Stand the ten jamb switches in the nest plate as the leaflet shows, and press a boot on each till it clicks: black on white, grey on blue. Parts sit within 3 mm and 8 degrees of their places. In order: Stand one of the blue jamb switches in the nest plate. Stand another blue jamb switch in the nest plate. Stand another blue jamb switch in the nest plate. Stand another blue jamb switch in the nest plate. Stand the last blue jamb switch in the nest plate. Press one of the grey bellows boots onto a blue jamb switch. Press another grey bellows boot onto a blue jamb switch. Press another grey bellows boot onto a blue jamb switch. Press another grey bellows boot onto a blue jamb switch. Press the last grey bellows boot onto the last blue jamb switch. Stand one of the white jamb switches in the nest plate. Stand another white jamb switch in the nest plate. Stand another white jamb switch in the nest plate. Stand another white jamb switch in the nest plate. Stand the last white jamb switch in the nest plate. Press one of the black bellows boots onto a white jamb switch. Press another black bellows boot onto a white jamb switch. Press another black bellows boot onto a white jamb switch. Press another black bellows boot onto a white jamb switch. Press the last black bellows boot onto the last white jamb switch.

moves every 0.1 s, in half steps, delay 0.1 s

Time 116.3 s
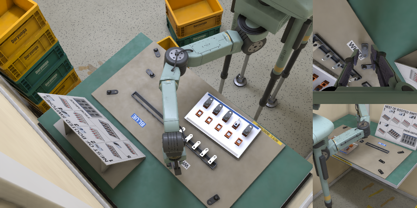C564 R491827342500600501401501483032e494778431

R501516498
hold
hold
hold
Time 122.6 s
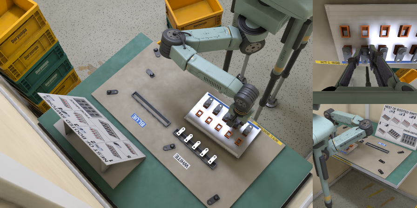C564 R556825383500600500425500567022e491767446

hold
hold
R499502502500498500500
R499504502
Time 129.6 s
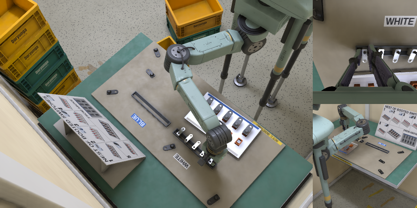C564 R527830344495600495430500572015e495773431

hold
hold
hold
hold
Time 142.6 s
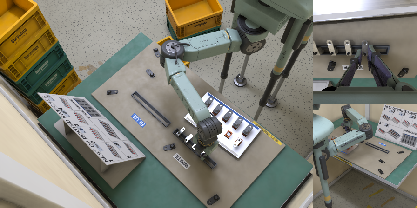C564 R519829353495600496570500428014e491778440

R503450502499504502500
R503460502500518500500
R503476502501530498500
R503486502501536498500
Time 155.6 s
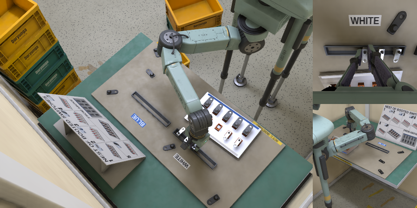C564 R511830361495600495430500572014e488774450

hold
hold
hold
R502490501
R502476501
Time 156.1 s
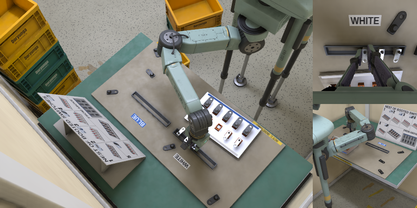C564 R511830360495600495430500572014e488774450

R501460503
R501452503500498500500
R501462503500486500500
R503478502500472500500
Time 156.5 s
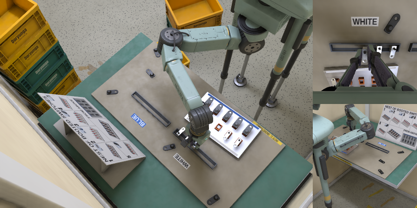C564 R512823361495600495430500571014e489770450

R503486502501464498500
R503486502501462498500
R504486505500464500500
R506490506500464500500
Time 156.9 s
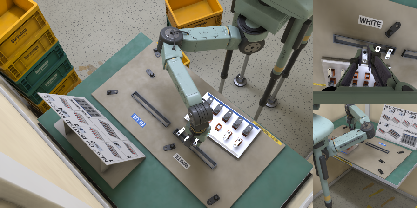C564 R512819361497600494415500552014e489770451

R508492507502464501500
R509492505503462499500
R512492507501462498500
R511496509500464500500
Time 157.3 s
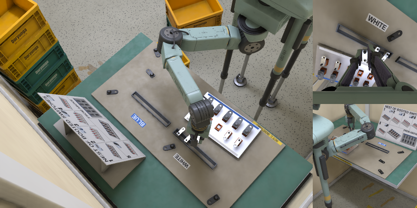C564 R514817363498600495404500527014e489771451

R510498511500464500500
R509498508503464499500
R511500509503464499500
R511502509500464500500
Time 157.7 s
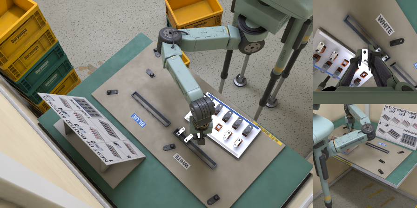C564 R516816365500600495400500500014e488773452

R511500509500464500500e496516502
R511500509500462500500e498514499
R512500507502464501500e501494503
R511500509502464501500e503478506
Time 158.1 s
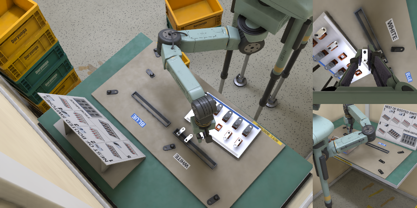C564 R519816366501600495404500472014e488775452

R511498509502462501500e501484505
R511500509501464498500e498500503
R511500509501464498500e497508501
R511500509500464500500
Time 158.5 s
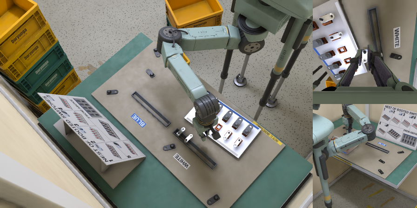C564 R521816368502600497415500447014e488773453

R511498509500464500500
R511500509502464501500
R511500509502462501500e503492502
R511500509502462501500e505476508
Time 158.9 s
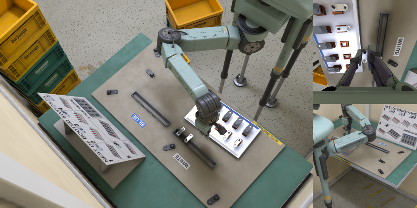C564 R523816370503600498432500426014e487775453

R510498511500464500500e502484508
R510498511500464500500
R511500509500464500500
R511500509500464500500
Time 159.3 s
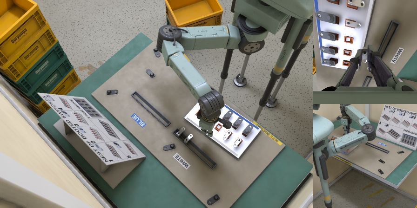C564 R526816372503600499455500411014e488772454

R511500509502462501500
R509500508502464501500e503490502
R511500509500464500500e505476508
R511500509499464502500e502486508
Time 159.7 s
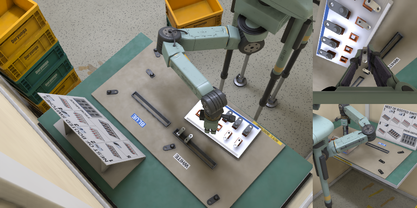C564 R528816374502600500482501402014e488772454

R511500509499464502500e499500502
R511502509500464500500
R512500507500464500500
R512500507500462500500
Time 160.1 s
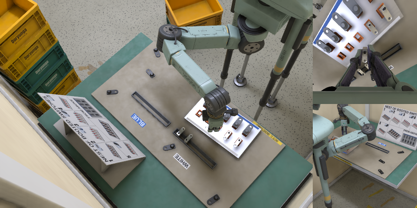C564 R530816376502600500509500400014e488771455

R509500508502462501500e502492501
R508500510502464501500e505476508
R511500509500464500500e503484506
R511500509498464499500
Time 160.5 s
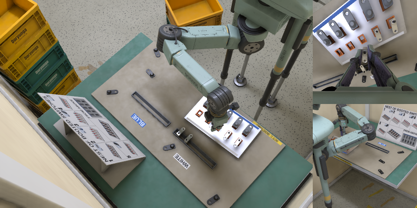C564 R533816378501600501536501407014e488770455

R511502509500462500500
R509502508499464502500
R511504509499462502500
R509508508500464500500
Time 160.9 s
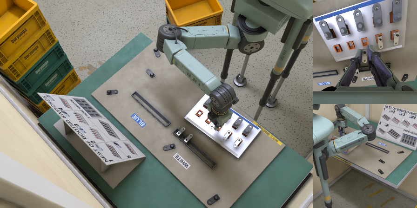C564 R535816380500600500560500420014e488772455

R509518505500474500500
R507528504500484500500
R505532503
R502528501500498500500
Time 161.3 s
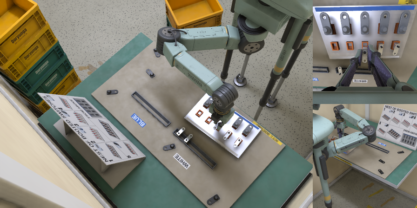C564 R537820381500600500575500433014e487775455

R500516500
hold
hold
hold
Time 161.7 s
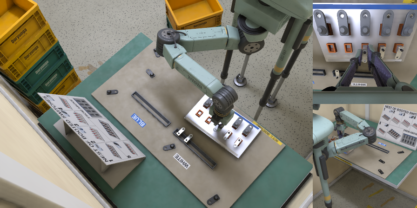C564 R537824381500600500575500434014e487777455

R499500502
R498502503
R498504503
R499506502
R500508500
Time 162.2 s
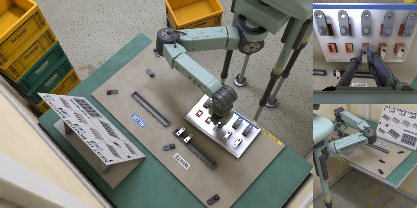C564 R537824382500600500575500434014e486778455

R500510500
R500512500
R502514501
hold
hold
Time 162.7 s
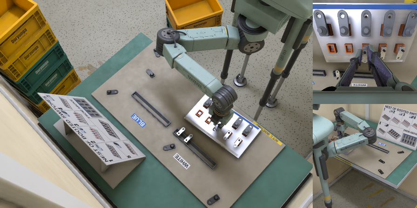C564 R537824382500600500575500434014e486778455

hold
hold
R501514503
R501516503
R501518503
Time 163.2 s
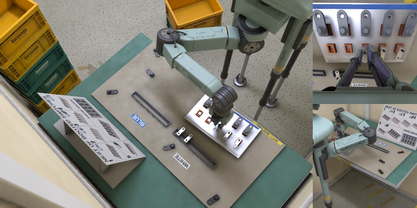C564 R537824382500600499575500434014e486778455

hold
hold
R500510504
R498502503
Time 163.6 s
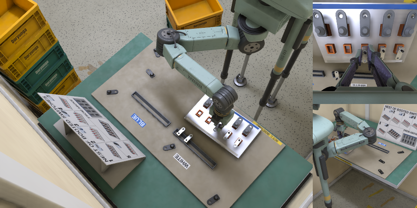C564 R537825381500600499575499434013e486778455

R498498503
R499494502
hold
hold
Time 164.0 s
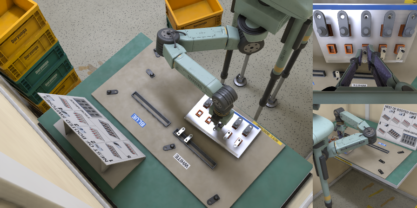C564 R537824382500600500575500434013e486778455

R500500500
hold
hold
R500500500496500495500
R500500500492500490500
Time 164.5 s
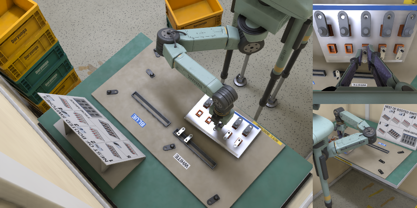C564 R537824382500600500575500434013e486778455

R500500500490500489500
R500500500492500490500
R502500501494500494500
hold
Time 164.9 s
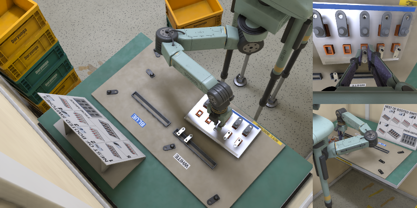C564 R537824382508599493575490434013e485782460

R500500500
hold
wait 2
R500502500495500504500
R500502500491500507500
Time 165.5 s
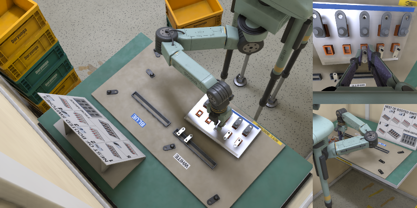C564 R537824382508599493575489435013e485782461

R500502500
R500504500
R500506500
R500506500
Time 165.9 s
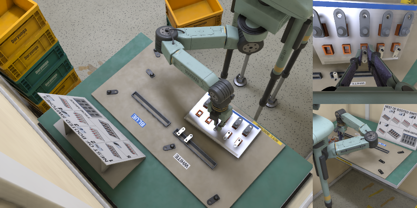C564 R537824382505599489575489435013e485782462

R500506500
R500506500
hold
hold
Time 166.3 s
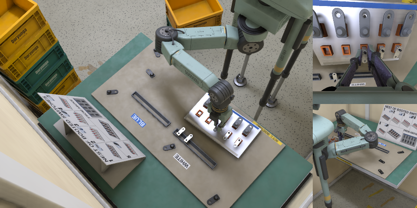C564 R537826382505599489575489435013e485783462

hold
R501500503
hold
R501502503
R502504501
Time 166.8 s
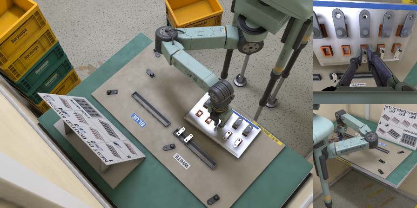C564 R538826382505599489575489435013e485783462

R500506500
R500506500
R500504500
R500504500
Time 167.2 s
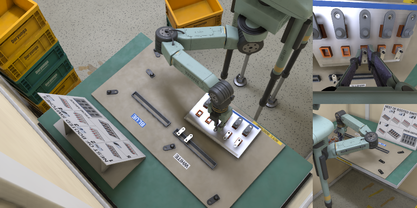C564 R538827382505599489575489435013e485784462

hold
hold
R500502500499500502515
hold
hold
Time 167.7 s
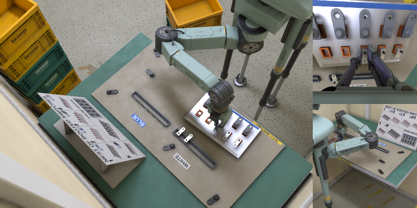C564 R538827382505599489575489435015e485784462

hold
hold
hold
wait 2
R499490502
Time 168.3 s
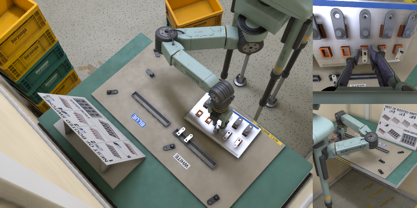C564 R538827382504599488575489435029e485784462

R497476501
R497462498502502501500
R490454497
R466462487503502502500
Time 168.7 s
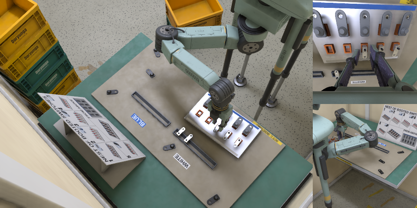C564 R537821382504599489575490434029e485781462

R439478478502504504500
R425492470504506505500
R420498466503506506500
R416500464503504506500
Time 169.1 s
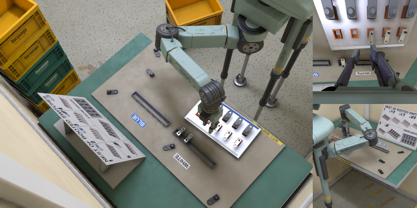C564 R524817377501600491573493432029e486778462

R417506467503504506500
R422518470503506506500
R434532475503506506500
R459546483
